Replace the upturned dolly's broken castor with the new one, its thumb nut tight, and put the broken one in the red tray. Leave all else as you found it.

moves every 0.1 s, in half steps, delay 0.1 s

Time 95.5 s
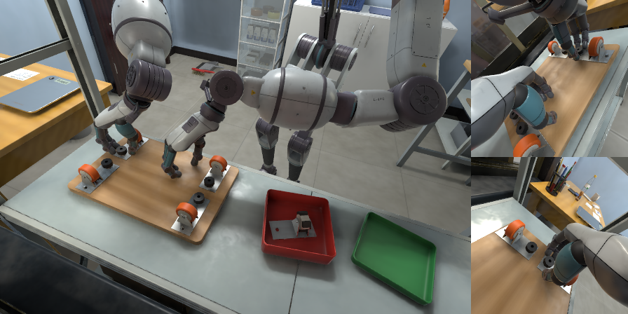C543 R420628384500600500402500518033t521531653i533585654m510585655e431525482 L470631371499600500578501562037t522467652i533412654m509409654e607577379

Rt501504500i500497500m499494499
Ri500495500
R498502499500498500500t500504500i500492500m500496500
Rt500503500i500496500m500496500
Rt500503500i500502500
R499504497501504498500t500503500m501500500
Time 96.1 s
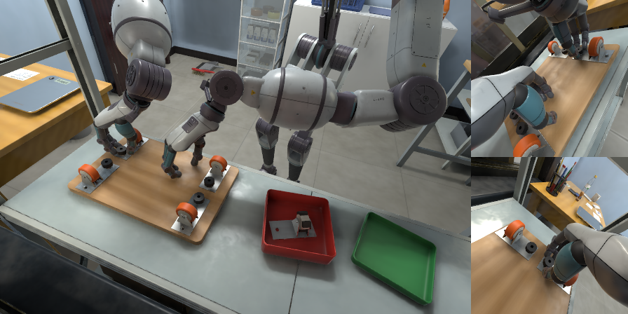C543 R420628384499600500401499517022t522536653i534580655m509578654e431525482 L470631371499600500578501562037t522467652i533412654m509409654e607577379

R499504497501528498500t500499500i500499500
R499504497500556500500t501512497i499492499m500494498
R499504497500576500500t502522493i498487497m499489496e541530447
R501504498503578499500t503531488i498483494m498485493
R500504500503552499500t506533487i497482494m499484493
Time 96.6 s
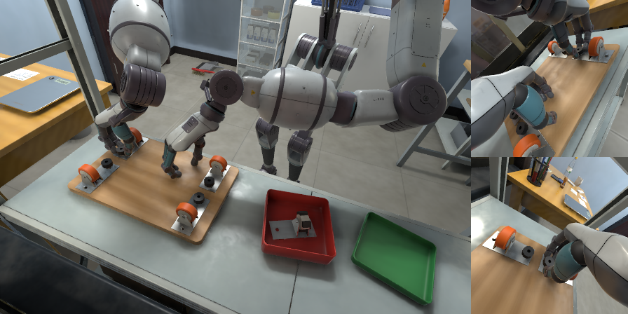C543 R420628384500600499416501555017t519540652i534579654m509576654e438531473 L470631371499600500578501562037t522468652i533412654m509409654e607577379

Rt509536485i497482494m499482492
R499502502502504501500t511538483i496480493m499481491
Rt511536484i496481493m499482492
Rt508527490i497486495m499488494
Rt502509498i499495499m500498499
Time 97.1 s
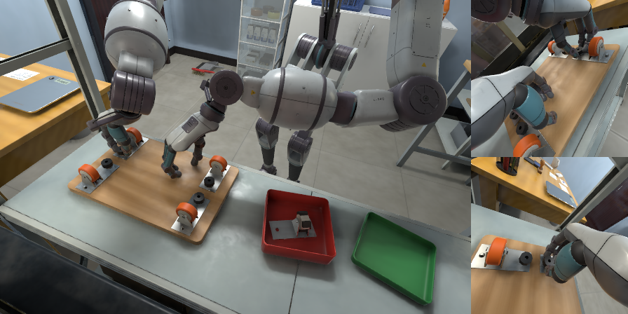C543 R420628384500600500426500567014t518541652i534578654m509573653e440532471 L470631371499600500578501562037t522468652i533412654m509409654e607577379

Rt499499500i500499500m500502501
Ri500500499m501502501
R497504498500498500500t500499499i500500499m501502500
R497504496500488500500i500501500m500503500
R497502496500476500500t500498500i500503500m500505500
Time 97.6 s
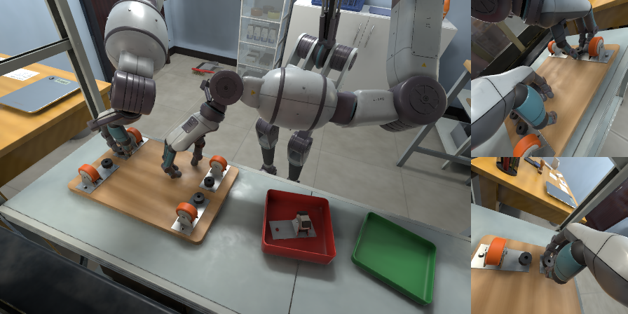C543 R420628384500600500424500565020t517538652i535580654m509577654e440532472 L470631371499600500578501562037t522468652i533412654m509409654e607577380

R497502498500460500500t501494500i499506500m500508500
R498502499500446500500t503492501i499506500m500508500e468474537
R501502498498438499500t503495501i499503500m500504500
R501500498498440499500i500499500m500501500
R498502499498460499500t501500501m500500501
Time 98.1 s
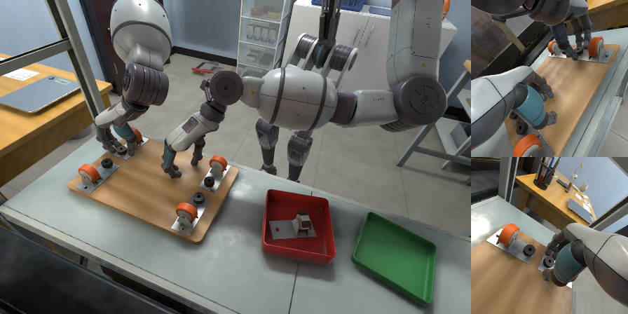C543 R420628384499600500403499524034t520531653i534586654m509585654e432527481 L470631371499600500578501562037t522468652i533412654m509409654e607577379

R498504499m500500501
Rt501500500
hold
Rt501502500m500498500
Rt501504500i500497501m500495500
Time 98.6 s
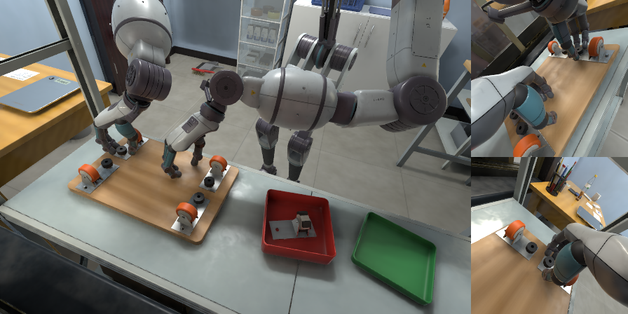C543 R420628384500600500402500517033t521531653i534584654m509585655e431526483 L470631371499600500578501562037t522468652i533412654m509409654e607577379

Rt500504500i500495501m500495500
Rt500504500m500495500
R499502497501498498500t500503500i500494500m500495500e500492496
Rt500503500i499498499m500499499
R499502497500504500500t500504500m500500499
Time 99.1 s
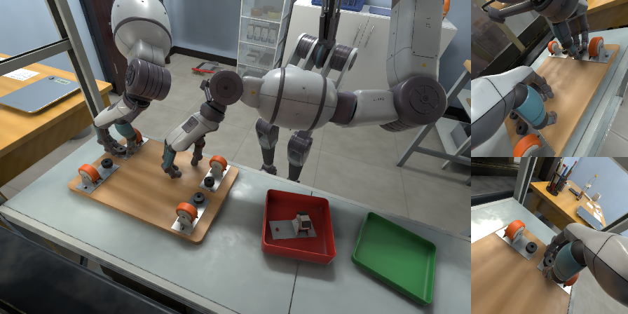C543 R419628384500600500401500517022t521537653i534579655m509579655e431525482 L470631371499600500578501562037t522468652i533412654m509409654e607577380

R501504498500528500500t501507498i499494498m500495498
R499502497502556501500t502522493i498485496m499486495
R499504497503576499500t503525491i498483495m499485495e543530444
R501504498503578499500t504527490i497484495m499486494
R502504501503552499500t508528490i497484495m499485494
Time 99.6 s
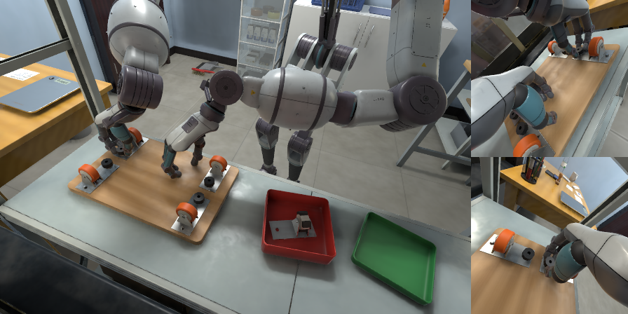C543 R419628383500600499420501560016t515540652i535576654m509577654e438531473 L470631371499600500578501562037t522468652i533412654m509409654e607577379

R503504504502522501500t511529489m499484493
Rt514528490m499483493
Rt514525491i496488495m499486494
R503504502t511517495i497492497m499490496
Rt503506499i499497499m500497499
Rt499500500i500499500m501500500
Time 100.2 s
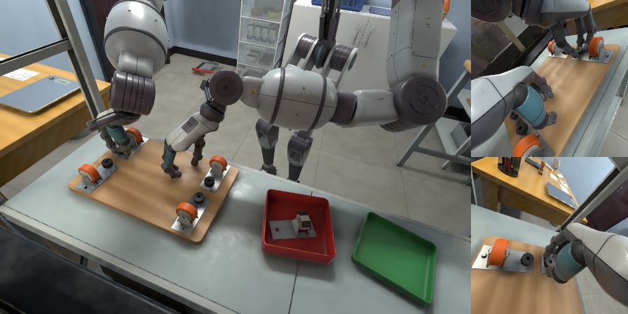C543 R419628384499600499426500567016t514540652i536576654m509578654e440532471 L470631371499600500578500562037t522468652i533412654m509409654e607577379

Rt500499500i500499500m500501500
R502504501501500498500i499500500
Rt500499500m499501500
R500502500t500497500i500502500m500503500
R500496500t502493500i499507499m500506500
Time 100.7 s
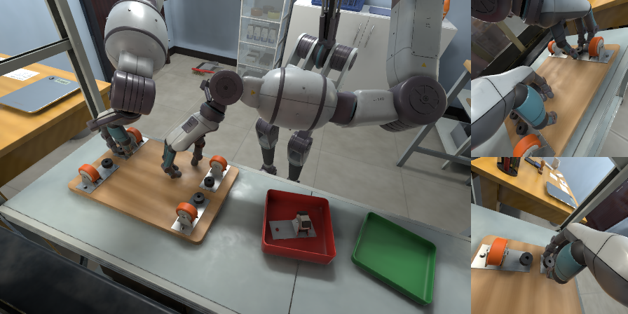C543 R420628384500600500426500567021t514538652i536579655m509580655e440532471 L470631371499600500578501562037t522468652i533412654m509409654e607577379

R498486499500498500500t503498501i499503499m500501500 L504522500
R497470498500494500500t504497501i498504499m500503500 L504510500t500508501i500496500m500499500
R497458498500490500500t504498501i499502500e482468511 L504492500
R500446500501482498500t504494500i499505500m500506500e476458519 L504460500t499510501i500494500m500496500
R503438506500472500500t503498500i500501501m500502500e467452530 L502426501t499504501i500498501m500499501
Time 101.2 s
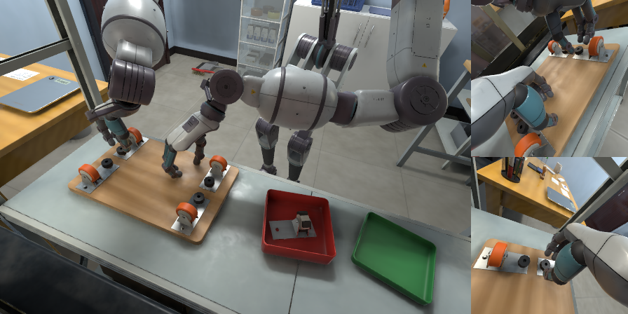C543 R420620384500600500421500561033t519532653i534585654m509586655e436526474 L471628371500600500578500563048t522475653i533407654m509407654e607576379

R506440522500468500500t502496500i500503500m500504500 L509412505t500505500i500496500m500496500
R513446535500466500500m500502500 L518416512t500505500i500496500m500496500
R518450546501464498500t500494500i500505500m500505500 L534426521e522474478
R522456556501464498500t500498500i500501500m500501500 L548434529
R523456561501464498500t500496500i500504500m500504500e460458580 L563444535
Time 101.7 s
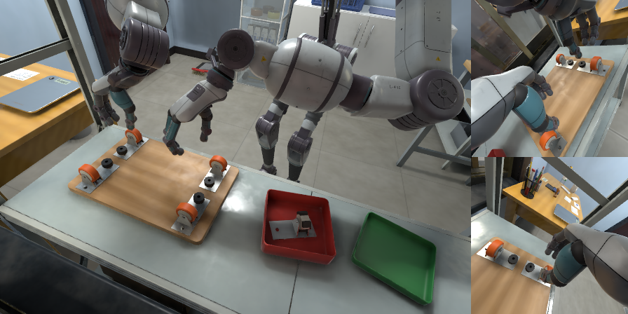C543 R423605393499600500406500534044t521526653i534590654m509591655e425515490 L477607375499600499578501563059t521482653i533402654m509402654e611570373

R525458562501464498500t500498500i500502500m500502500e464458581 L569448541
R523456561500466500500t500495500i500505500m500505500e469458576 L571454542
R522464556501468498500t500493500i500507500m500507500 L565458539
R515472543501476498500m500505500 L550468530
R508482527501484498500 L530478519
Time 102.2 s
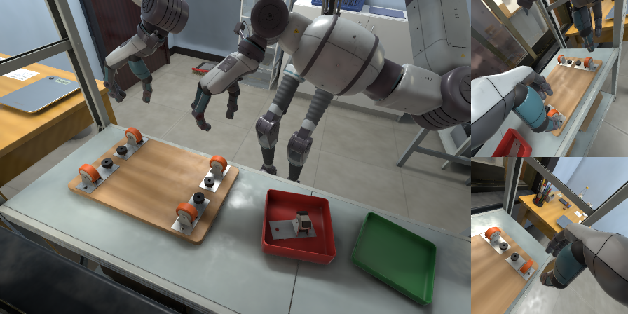C543 R429595408499600500400499505058t521519653i534597654m509598655e418506509 L494595385499600499578502563060t521482653i533402654m509402654e623567371

R505494512501492498500 L516494509
R501500503
L500502500
hold
hold
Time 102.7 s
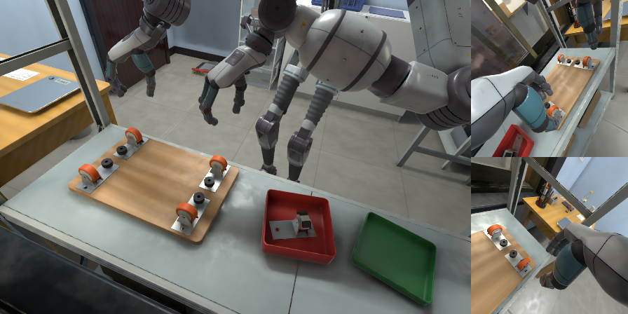C543 R430594409500600500400500501060t521518653i534598654m509599655e417505511 L495594386500600500578501563060t521482653i533402654m509402654e624566371

hold
R502500501
L502502501
hold
R499500502
hold
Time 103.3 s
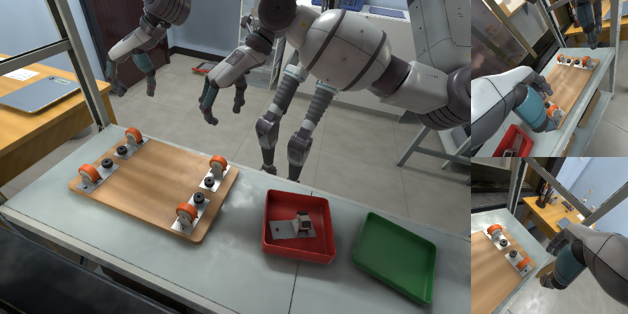C543 R430594410500600500400500501060t521518653i534598654m509599655e417505511 L496594386500600500578500563060t521482653i533402654m509402654e624567371

hold
hold
hold
hold
hold
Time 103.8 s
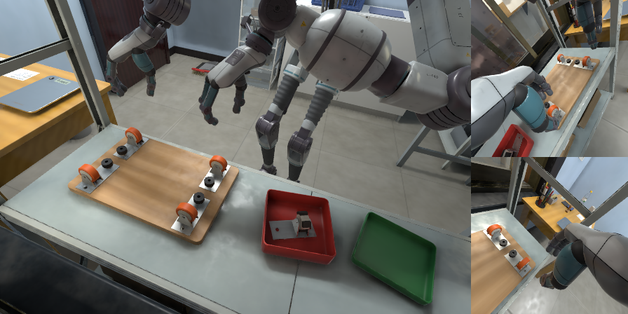C543 R430594410500600500400500501060t521518653i534598654m509599655e417505512 L496594386500600500578500563060t521482653i533402654m509402654e624567371

hold
hold
hold
hold
hold
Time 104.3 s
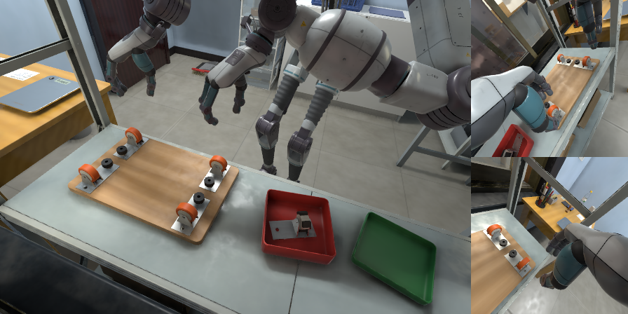C543 R430594410500600500400500501060t521518653i534598654m509599655e417505512 L496594386500600500578500563060t521482653i533402654m509402654e624567371

done
